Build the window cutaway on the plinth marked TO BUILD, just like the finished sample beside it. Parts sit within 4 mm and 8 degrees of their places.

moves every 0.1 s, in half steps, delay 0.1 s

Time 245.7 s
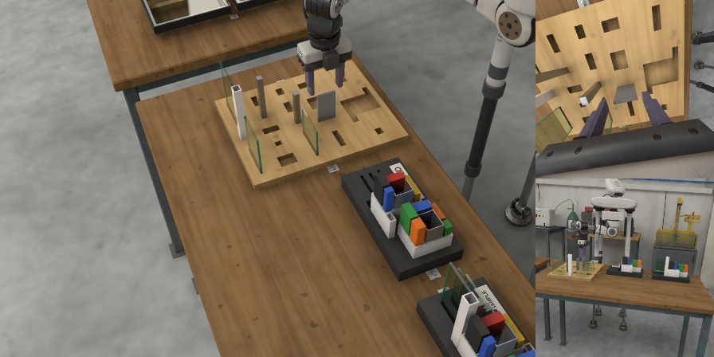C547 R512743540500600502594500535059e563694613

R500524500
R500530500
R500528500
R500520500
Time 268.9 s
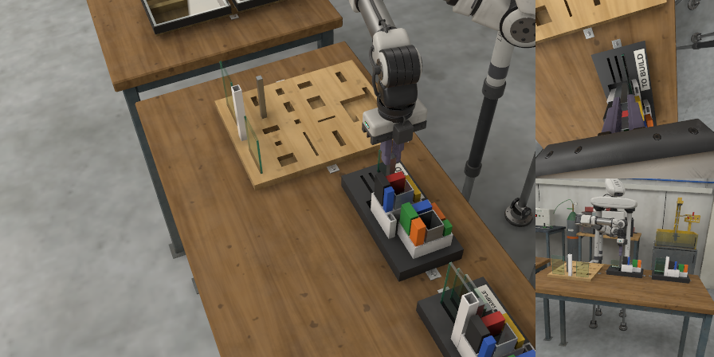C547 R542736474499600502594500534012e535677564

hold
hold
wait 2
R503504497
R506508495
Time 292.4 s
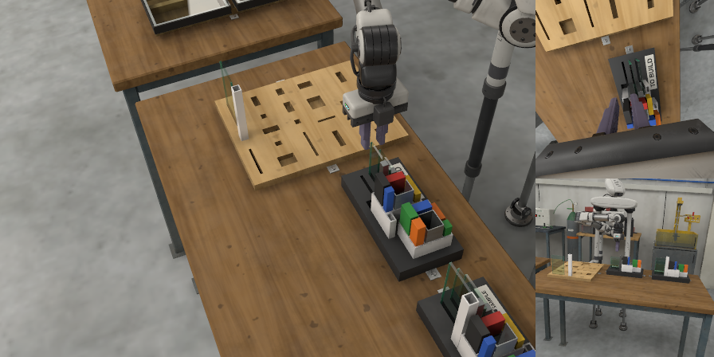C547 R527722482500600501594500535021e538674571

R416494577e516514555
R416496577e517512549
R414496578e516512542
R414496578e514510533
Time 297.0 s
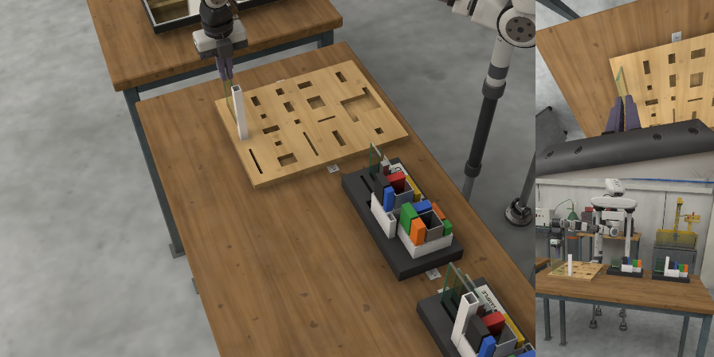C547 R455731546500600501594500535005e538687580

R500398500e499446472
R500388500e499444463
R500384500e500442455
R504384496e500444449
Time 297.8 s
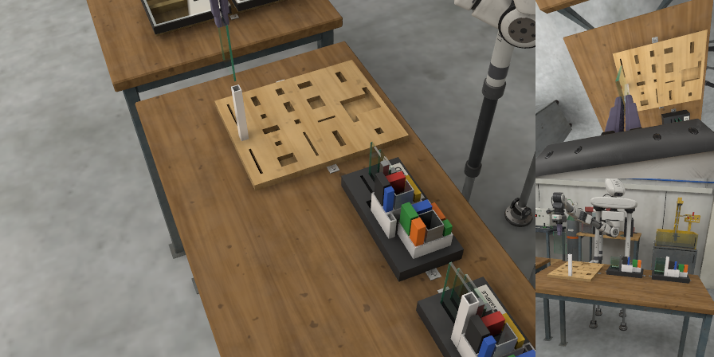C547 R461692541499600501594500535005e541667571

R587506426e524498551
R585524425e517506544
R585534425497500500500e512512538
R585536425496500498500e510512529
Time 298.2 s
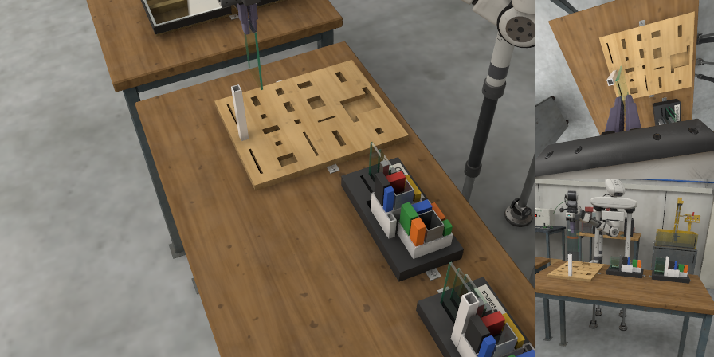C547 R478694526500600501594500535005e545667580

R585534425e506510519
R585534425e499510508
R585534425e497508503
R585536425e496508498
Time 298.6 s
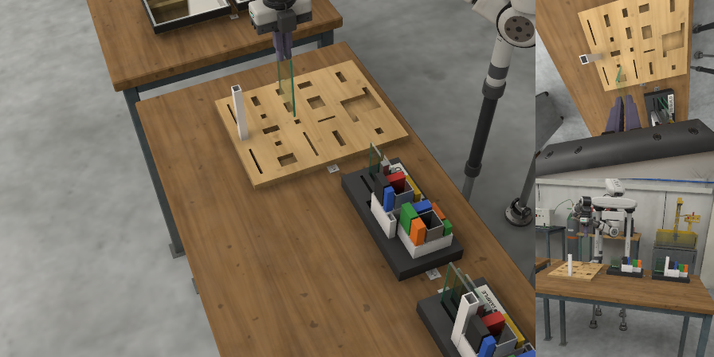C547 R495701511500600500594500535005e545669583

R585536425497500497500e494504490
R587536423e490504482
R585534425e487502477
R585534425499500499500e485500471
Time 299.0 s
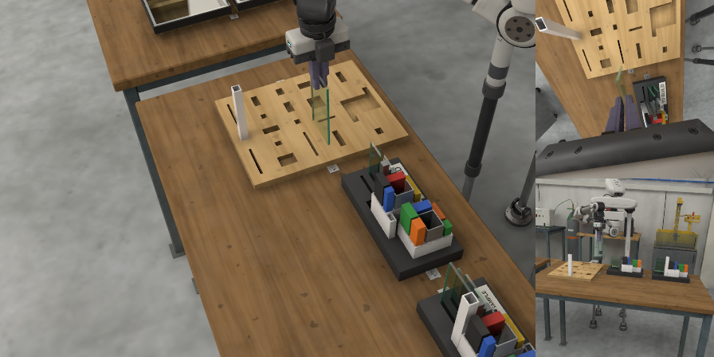C547 R513708497501600499594500535005e543670580

R582538427e484502466
R575544434e482504465
R557554450499500499500e483512472
R536560468e485518484
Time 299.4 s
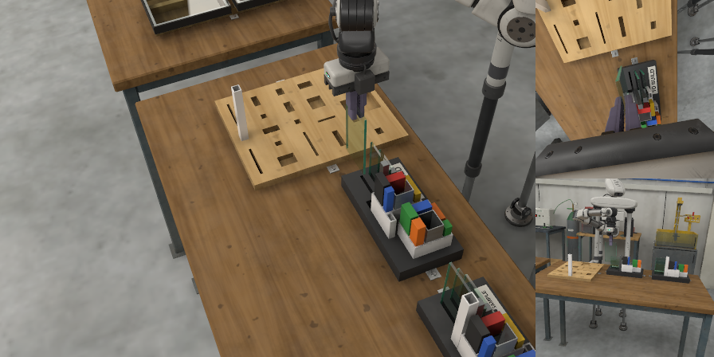C547 R530718482501600499594500535005e540670573

R516554485e490522495
R506536495e494516500
R500518500
R500506500
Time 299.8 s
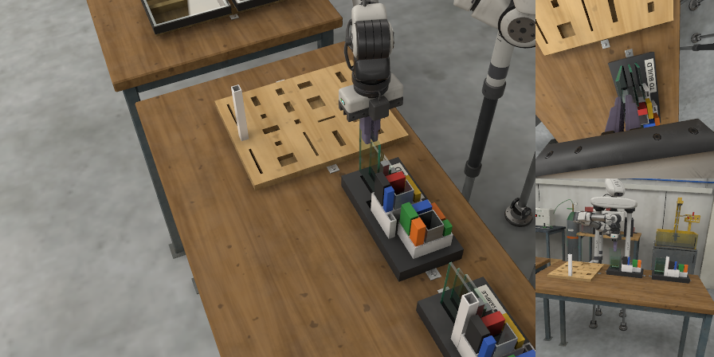C547 R532727480501600498594499535005e538674572

hold
hold
hold
R500502497
R503508495
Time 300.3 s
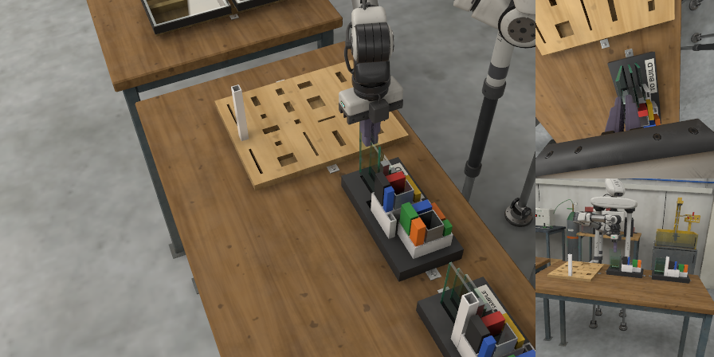C547 R532727480501600498594499535005e538674572

R503510495
R501508499
R501504501500500497500
R505502503502500496500
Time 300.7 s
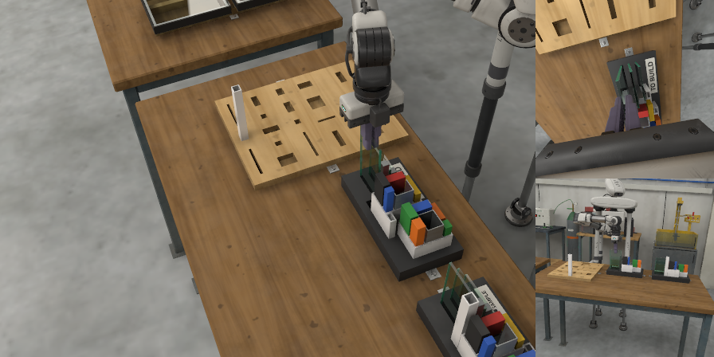C547 R532729479503600498594498535005e538675571

R504502499503500497500
R503506495504500502500
R502508493504500504500
R500510494502500506500
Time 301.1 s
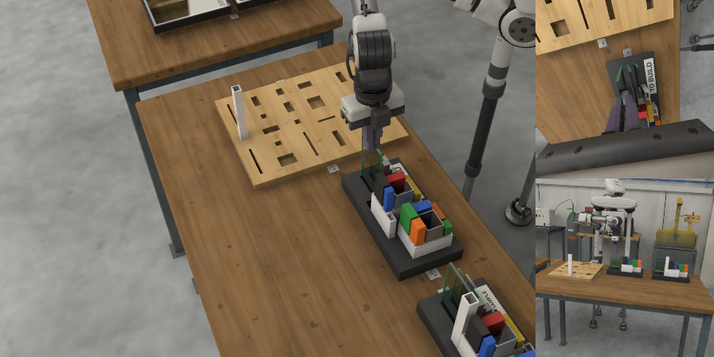C547 R533730479501600502594499535005e537674569

hold
hold
R494494505494500500500
R489480512492500497500
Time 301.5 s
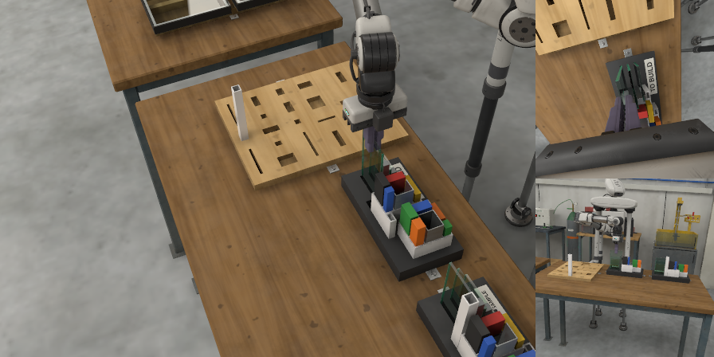C547 R533730479500600501594499535005e537674569

R491478511493500498500e509496522
hold
hold
hold
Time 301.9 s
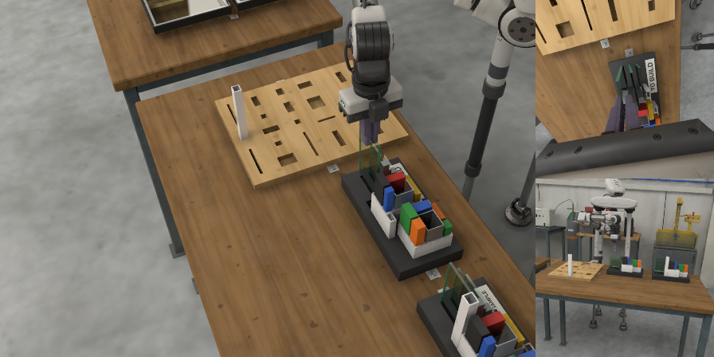C547 R532727480501600498594500535005e538674572

hold
hold
R503504497
R504510496
R504510496
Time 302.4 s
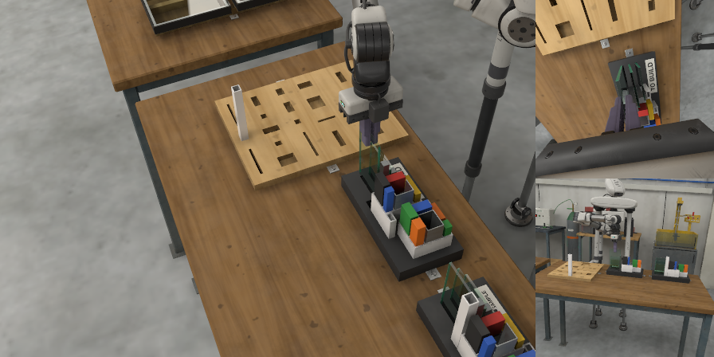C547 R532728480501600498594500535005e538674571

R501508499
R503504500500500497500
R504502502502500496500
R503502497503500497500
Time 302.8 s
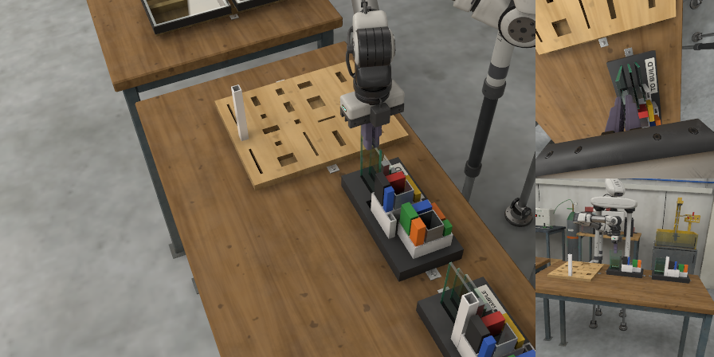C547 R533729479502600498594498535005e538675571

R503506495504498502500
R502508493505498503500
R500510494504500504500
hold
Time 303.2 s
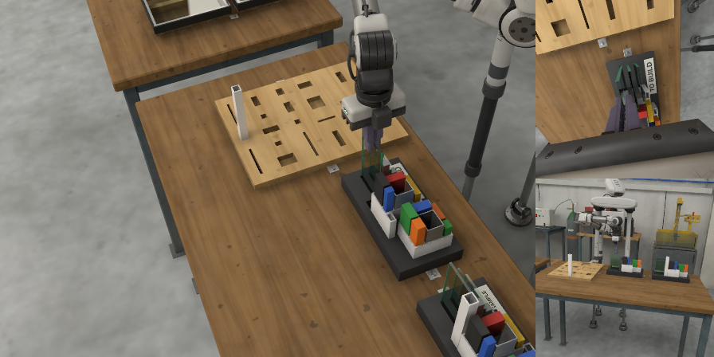C547 R533730478501600502594498535005e537674568

hold
R494494505494500500500
R489480512492500499500
R492478512493500498500
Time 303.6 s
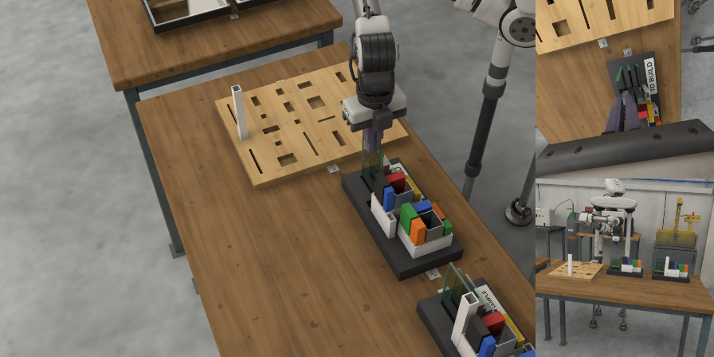C547 R532728479501600499594500535005e538674571

hold
hold
hold
hold
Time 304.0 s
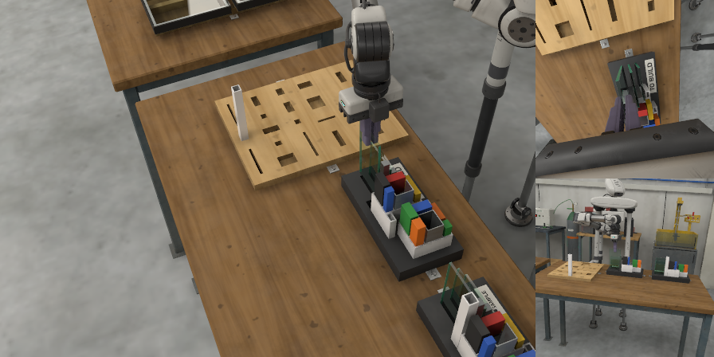C547 R532727480502600498594499535005e538674572

hold
R502504496e501494499
R503510495
R502510496
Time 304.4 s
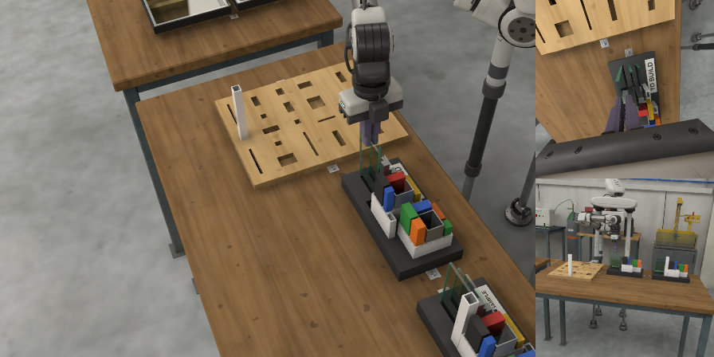C547 R532728479502600498594499535005e538674571

R501508499
R503504500500500497500
R506502500502500496500
R504502499503500497500
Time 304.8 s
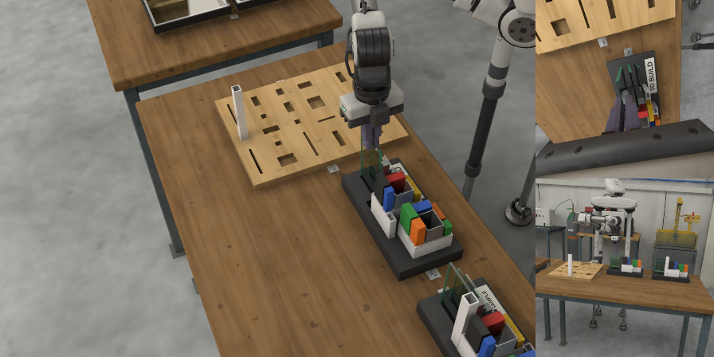C547 R533729479503600498594498535005e538675571

R502506496504500502500
R502508493504498504500
R500510494504498504500
hold
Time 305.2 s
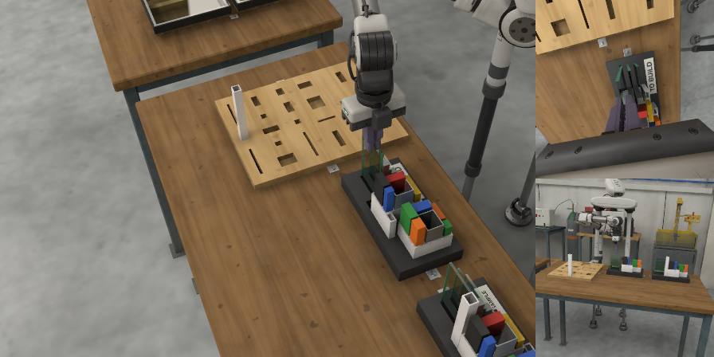C547 R533730478501600502594499535005e537674568

hold
hold
R494494508496500501500
R491484514492500499500
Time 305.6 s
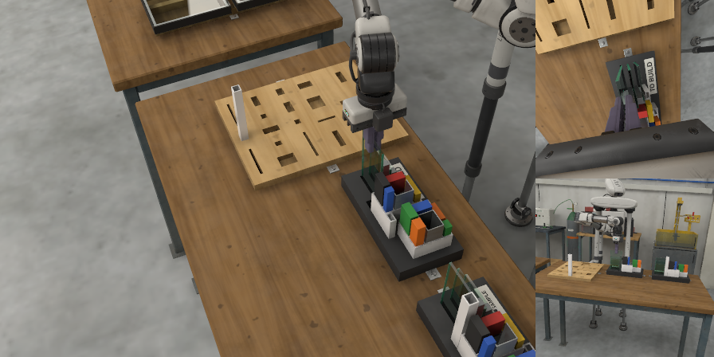C547 R532729479500600500593500535005e537674569

R494482511
hold
hold
hold
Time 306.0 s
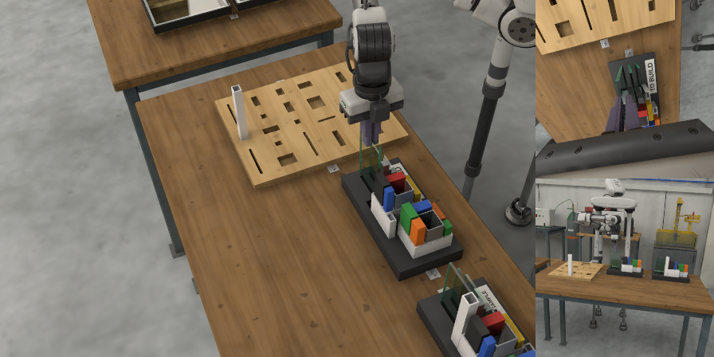C547 R532727480501600498593500536005e538674572

R499498501
hold
hold
hold
R503504497
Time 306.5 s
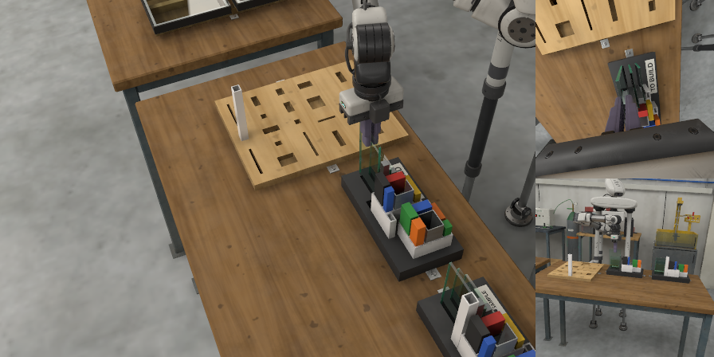C547 R532727480501600498593500535005e538674572

R503510495
R503512495
R503510497499500499500
R504504502500500497500e500500500
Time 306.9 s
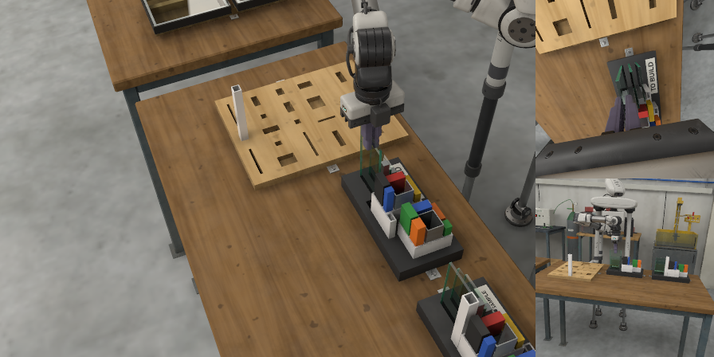C547 R533730479502600498594499535005e538675571

R504502502502500496500e500496497
R504502499503500497500
R504506496506500500500
R503508495505500503500
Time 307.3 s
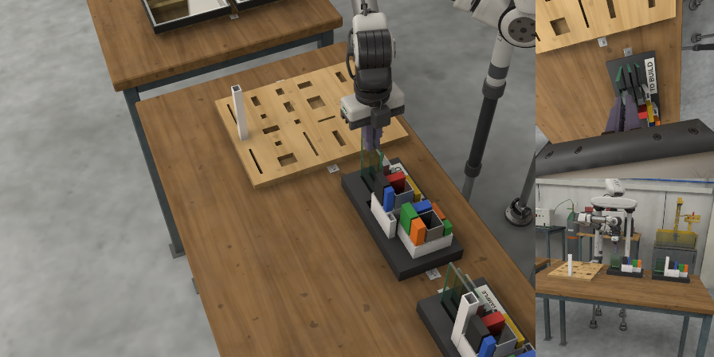C547 R533730479501600499594499535005e537674570

R503508495
R500504497501500501500
hold
hold
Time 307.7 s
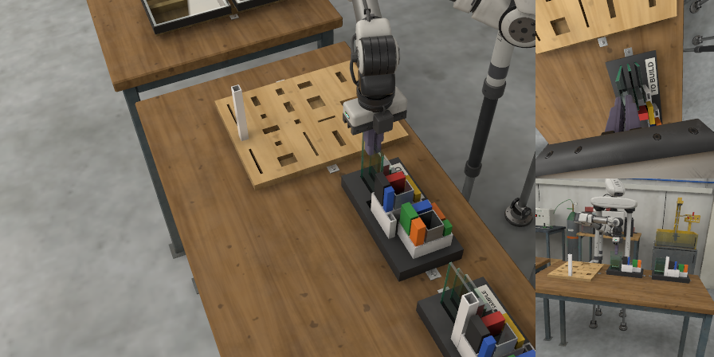C547 R533731478500600501593500535005e537674569

hold
R500506500
R500516500
R500522500
R500522500
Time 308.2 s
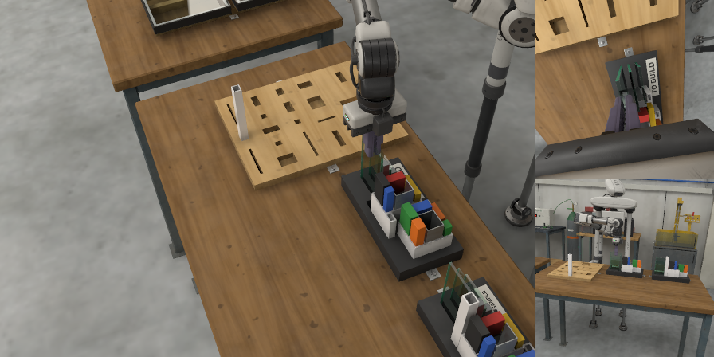C547 R533735478500600501594500535005e537676569

R500514500
hold
hold
R499504501501500499510
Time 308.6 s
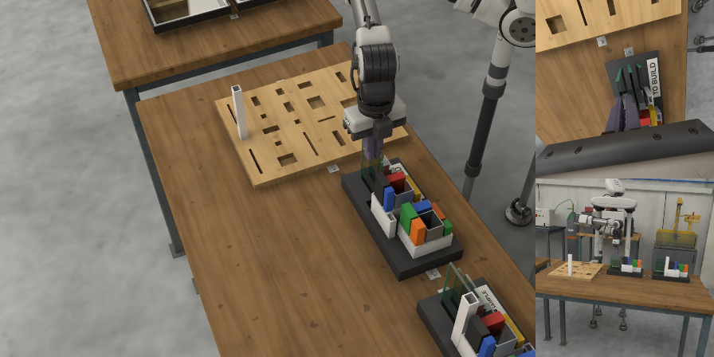C547 R533735478500600501594500535005e536676568

hold
R500504503500500500500
R501504501
hold
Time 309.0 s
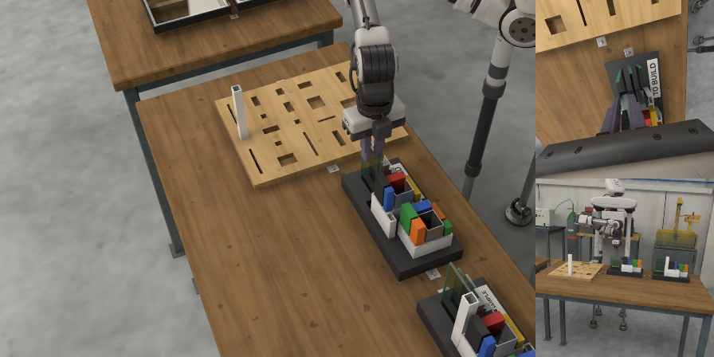C547 R533736478500600501594500535015e536677569

hold
hold
hold
R500490500
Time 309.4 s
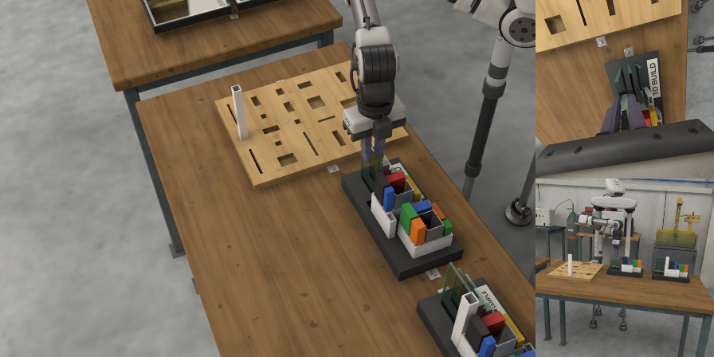C547 R533736478500600501594500535015e536676568

R499476501500500500518e506484500
R493452504e510474502
R482438513e514472509
R457440530e514482522
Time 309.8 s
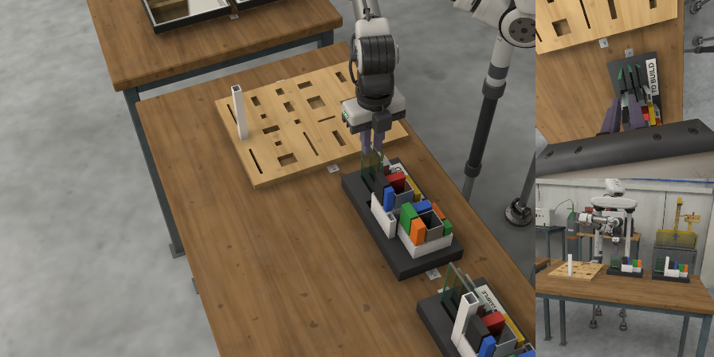C547 R532728479500600501594500535020e538672569

R433452548e515492535
R416468559e512502535
R410482564e512506535
R408488562e510508529
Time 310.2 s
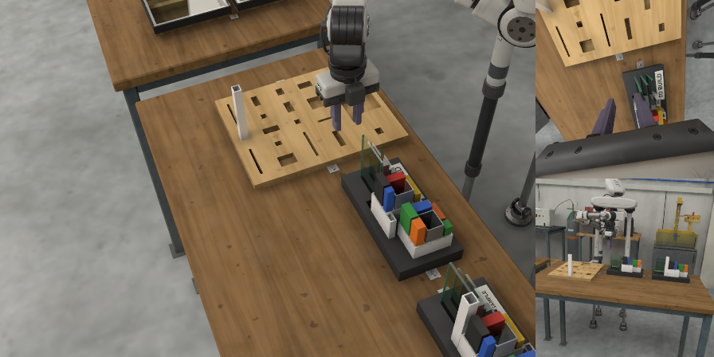C547 R516720490500600501594499535033e541672576

R408488562e507510523
R408488562e505510517
R410490564e503508513
R410490564e501506507
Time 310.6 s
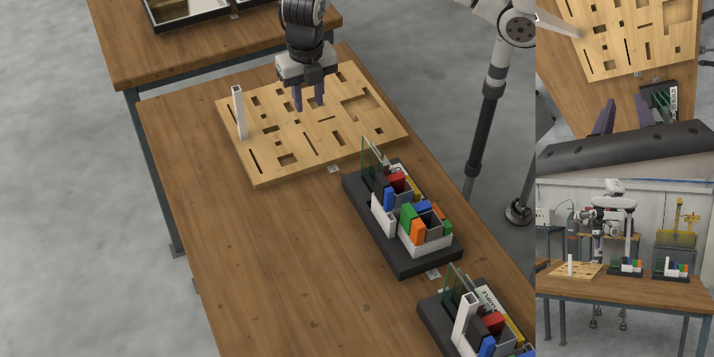C547 R498718502501600501593499536033e542674580

R410490564e499506501
R410488561e495506494
R410490561e491506487
R410500561e490508482
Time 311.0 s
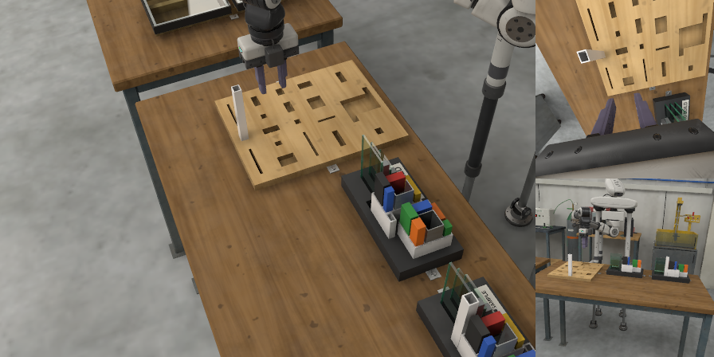C547 R477715516501600501593499535033e541675579

R413514561e487514479
R426532549
R444544536
R469542519
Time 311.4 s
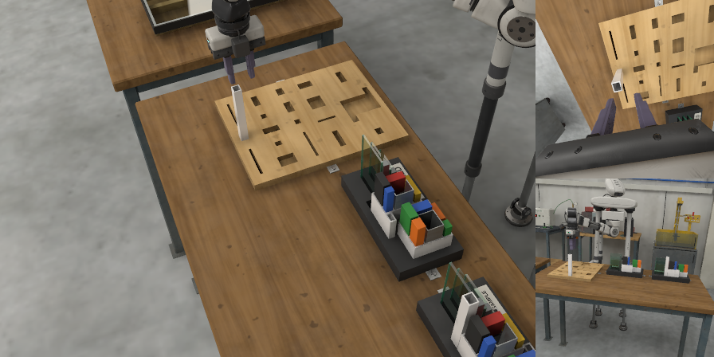C547 R464721526501600501593499535033e538679575

R487532509501502501500
R497516500
hold
hold
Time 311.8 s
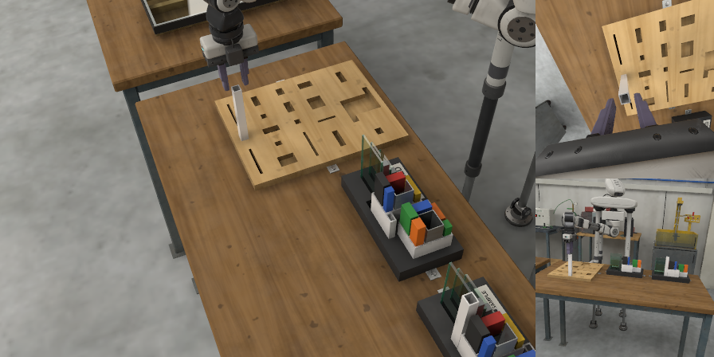C547 R463724526500600501594499535033e537682575

hold
R500500500
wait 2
R500506500
R500512500
R500520500
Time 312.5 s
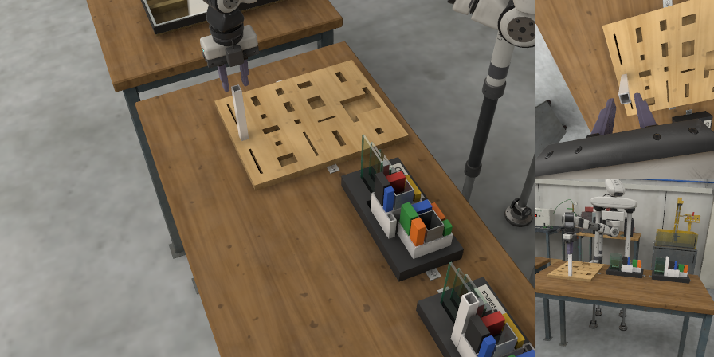C547 R463726526500600501594500535033e537682575

R500524500
R501524501
R501516501
R500508500
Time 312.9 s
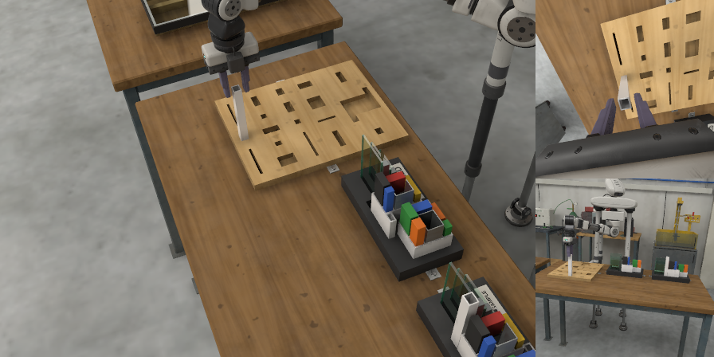C547 R463730526500600501594499535033e537685576

hold
hold
R500500500499500501467
Re503492503
R500500500500500500500
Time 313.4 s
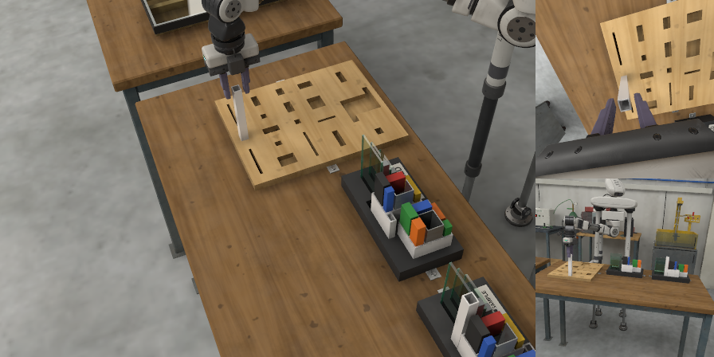C547 R463730526500600501594500535028e537685577

hold
hold
hold
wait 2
R500488500
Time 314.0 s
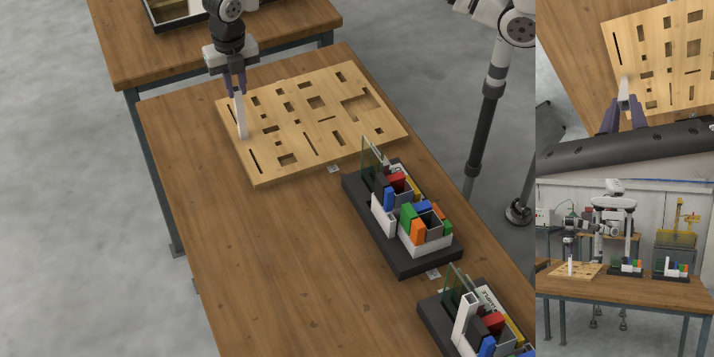C547 R463730526500600501594500535018e537684576

R500474500
R503450497
R509434495
R530426476
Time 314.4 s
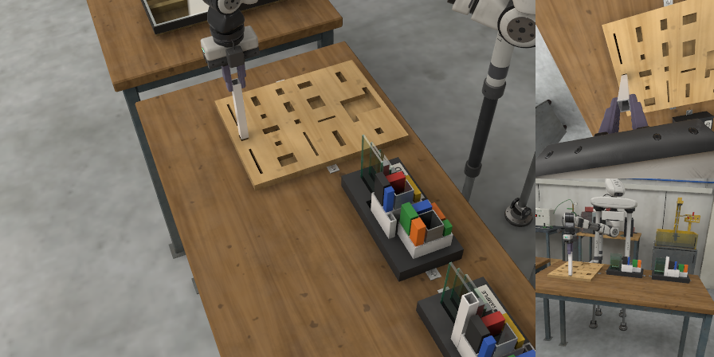C547 R464720525500600501594500535018e537680575

R552430456e514456501
R572452439
R581472434499500499500
R584488429e507490507
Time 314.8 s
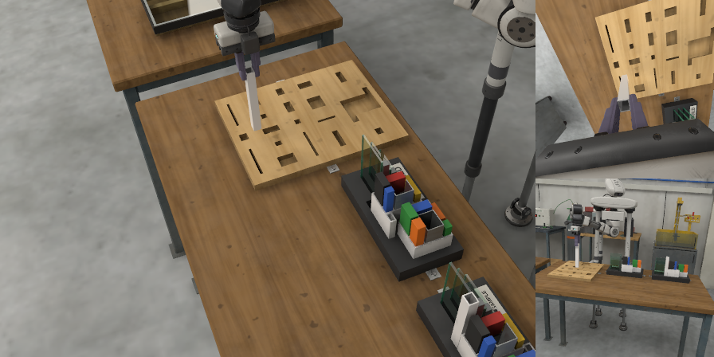C547 R479711513500600501594500535018e540674576

R585490427e506484500
R587492426e503484495
R587492426499500499500e501486489
R585492427e498486483
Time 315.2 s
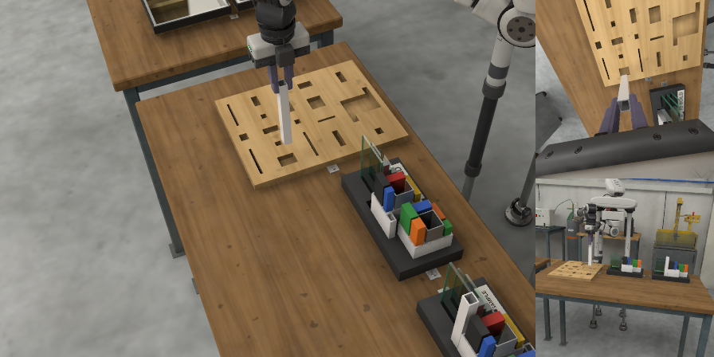C547 R496710499500600501594500535018e541671576

R585492427499500496500e497486476
R585490427e496484471
R587490429e495484467
R587492429e495482464
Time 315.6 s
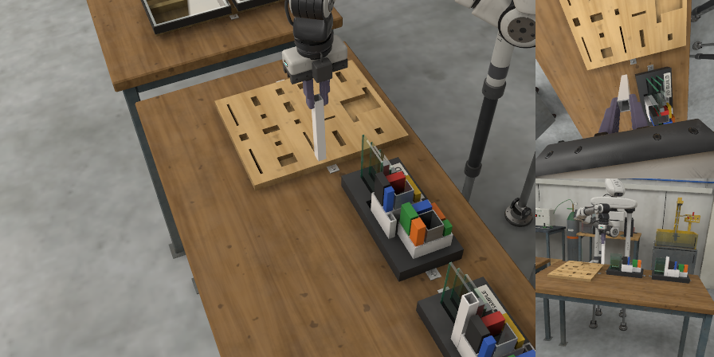C547 R513708484501600501594499535018e540667570

R585500427499498499500e494486460
R579516433e492492461
R572534439499500499500e490502461
R552550456e487514474
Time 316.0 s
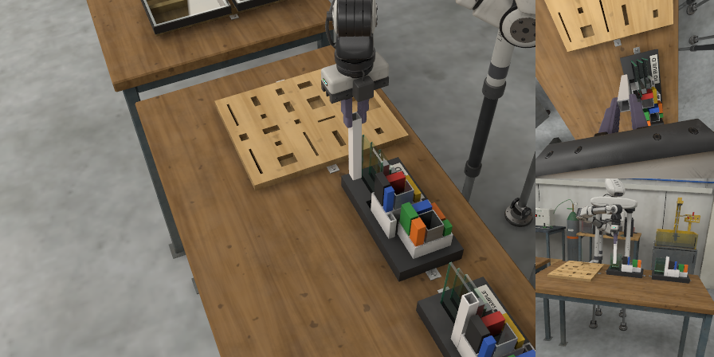C547 R527711473501600500594499535018e539666562

R531558472e488520484
R513550488e490520495
R504536496e493516498
R500518500e496510501
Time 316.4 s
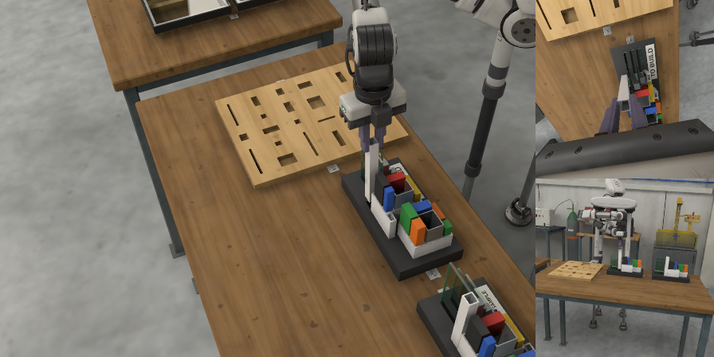C547 R531721469502600500594498535018e537669560

Re499504501
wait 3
R504504499
R507510496
R507512496
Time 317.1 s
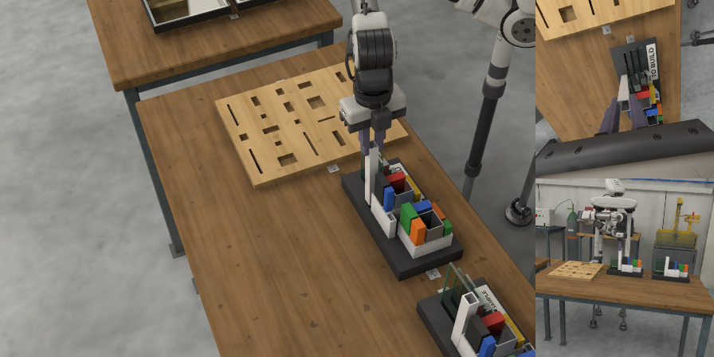C547 R532723469502600500594498535018e536670560

R503512497
R503512500501500501500
R503512500
R503508497501500501500
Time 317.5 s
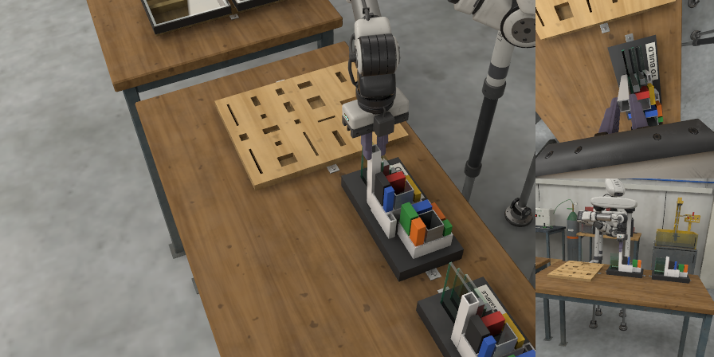C547 R533725469501600500594499535018e536671559

hold
hold
hold
R500508500
